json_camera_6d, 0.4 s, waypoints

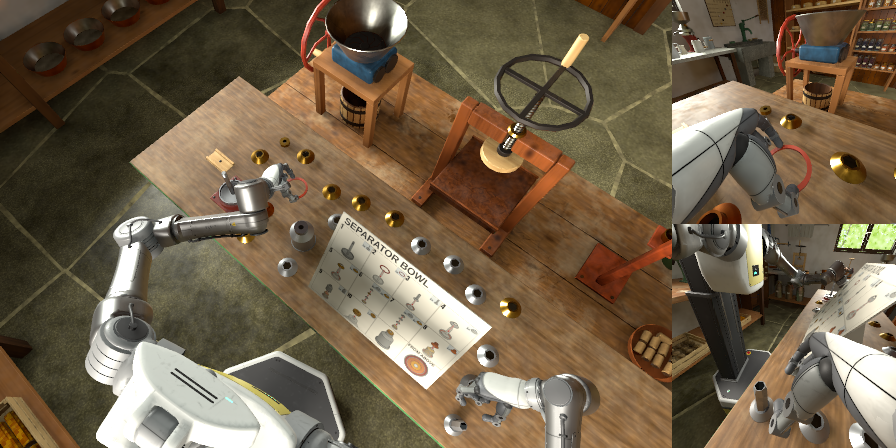R 321 439 956, -29 72 62, -81 -53 24, 25, tips 15 22 122, 17 80 123, 7 47 80, -10 44 72. L -128 -117 1268, 50 29 82, 21 88 -44, 39, tips 13 -12 128, 16 -89 129, 6 -47 72, -11 -43 64. Base. Camera 1155, 0 -41 -91
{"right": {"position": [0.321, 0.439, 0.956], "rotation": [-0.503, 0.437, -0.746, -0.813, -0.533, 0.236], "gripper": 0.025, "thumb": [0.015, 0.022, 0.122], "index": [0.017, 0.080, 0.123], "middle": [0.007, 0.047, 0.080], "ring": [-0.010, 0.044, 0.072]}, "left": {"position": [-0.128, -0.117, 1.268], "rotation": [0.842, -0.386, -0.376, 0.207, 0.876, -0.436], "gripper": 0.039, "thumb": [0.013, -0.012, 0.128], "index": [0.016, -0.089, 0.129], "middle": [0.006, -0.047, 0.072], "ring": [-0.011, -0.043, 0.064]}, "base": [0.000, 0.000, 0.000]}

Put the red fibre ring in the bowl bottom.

{"right": {"position": [0.322, 0.439, 0.957], "rotation": [-0.503, 0.437, -0.746, -0.813, -0.533, 0.236], "gripper": 0.025, "thumb": [0.015, 0.022, 0.122], "index": [0.016, 0.080, 0.123], "middle": [0.007, 0.047, 0.080], "ring": [-0.010, 0.044, 0.071]}, "left": {"position": [-0.128, -0.121, 1.261], "rotation": [0.843, -0.386, -0.374, 0.207, 0.875, -0.437], "gripper": 0.024, "thumb": [0.013, -0.019, 0.128], "index": [0.017, -0.081, 0.128], "middle": [0.006, -0.048, 0.069], "ring": [-0.011, -0.044, 0.063]}, "base": [0.000, 0.000, 0.000]}
